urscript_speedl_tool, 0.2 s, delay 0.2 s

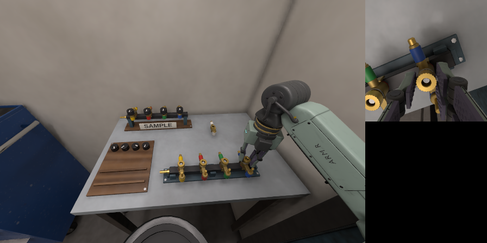R 234 383 253, -1 100 0, 94 1 -33, 26. Base. Camera 469, 0 64 77, 100 0 0

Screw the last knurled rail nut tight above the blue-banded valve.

speedl(in_tool([0.000, 0.000, 0.002, -0.01, -0.01, -2.07]), a=5)
rq_move(172)
set_base([0.000, 0.000, 0.00])
